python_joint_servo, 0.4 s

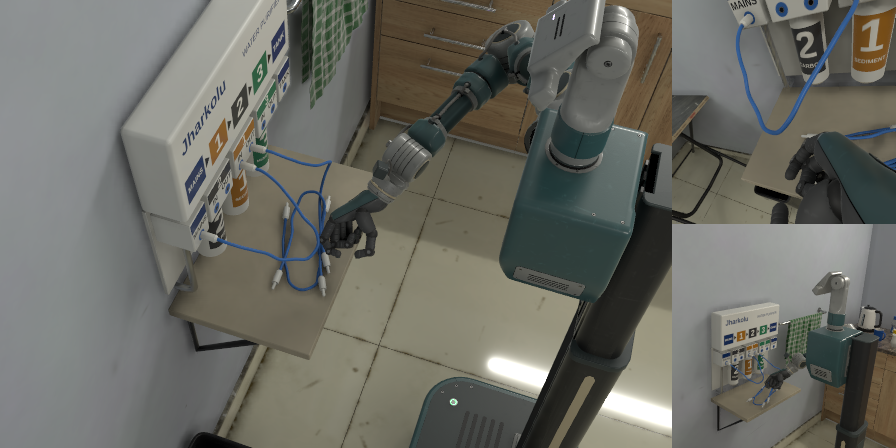R joints 40 57 -77 126 39 -34 93, 380 4 125, -24 74 -63, 96 9 -26, 14, tips 17 27 107, 17 68 108, 6 44 74, -10 40 67, -21 39 60. Torso joints 757. Camera 102 869 1436, 20 -57 -80, -94 -34 1
arm.servo_j([0.694, 1.003, -1.340, 2.190, 0.682, -0.586, 1.621])
arm.gripper.move(0.014)
arm.move_thumb(0.017, 0.027, 0.107)
arm.move_index(0.017, 0.068, 0.108)
arm.move_middle(0.006, 0.044, 0.074)
arm.move_ring(-0.010, 0.040, 0.067)
arm.move_little(-0.021, 0.039, 0.060)
torso.move(0.757)

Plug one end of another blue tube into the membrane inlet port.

arm.servo_j([0.578, 0.748, -1.333, 2.040, 0.154, -0.888, 1.627])
arm.move_index(0.017, 0.067, 0.108)
arm.move_middle(0.006, 0.044, 0.075)
